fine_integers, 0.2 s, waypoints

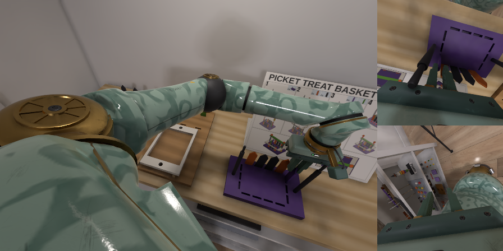R 147 -299 538, 54 37 -76, -69 -32 -65, 34. L 525 72 917, 1 -1 -100, -59 81 -1, 13. Base. Head 54 47. Camera 115 64 1371, 40 55 -73, 81 -59 0
14727,-29857,53777,-21044,12862,-3683,3375,52456,7217,91682,-9625,29779,-154,1285,0,0,0,9384,8155

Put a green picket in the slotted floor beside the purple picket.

14714,-29847,53790,-21042,12860,-3686,3375,52390,7406,95438,-9629,29782,-160,1285,2,12,1,9378,8156
